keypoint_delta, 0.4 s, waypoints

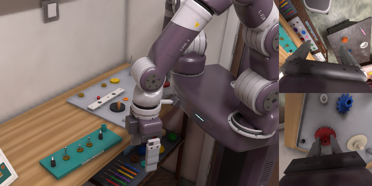R 160 703 1437, 0 100 0, -100 0 -1, 33. L 33 509 601, 0 100 0, 36 0 -93, 94. Base. Camera 743, 2 48 87, 100 -5 0

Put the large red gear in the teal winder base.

R500509499500500502500500502 L500500499500501501500500501 B500500500
